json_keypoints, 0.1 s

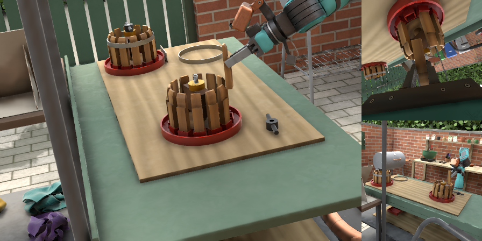R 543 181 193, 86 -5 -51, 11 99 10, 25. Base. Camera 520 1639 711, 11 -90 -42, -99 -6 -12
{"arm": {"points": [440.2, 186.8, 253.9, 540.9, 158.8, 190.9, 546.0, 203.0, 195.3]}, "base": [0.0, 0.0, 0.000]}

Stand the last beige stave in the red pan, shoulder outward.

{"arm": {"points": [432.0, 186.1, 190.4, 537.5, 176.8, 133.0, 537.4, 196.8, 133.1]}}
